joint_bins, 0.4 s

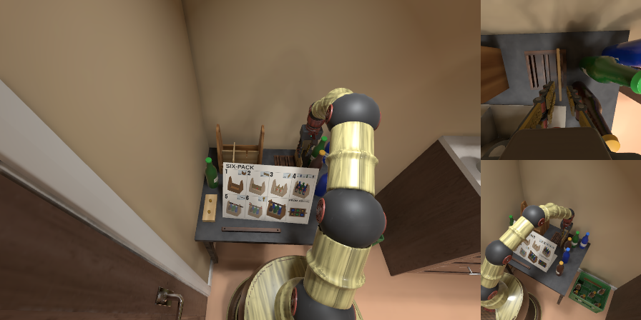R joints 23 39 25 68 0 48 -12, 675 -275 918, -1 1 -100, -20 -98 0, 26. Torso joints 280. Base. Camera 54 174 1764, 59 -11 -80, -18 -98 0

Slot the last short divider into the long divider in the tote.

127 128 128 128 128 128 129 51 128 128 128 128
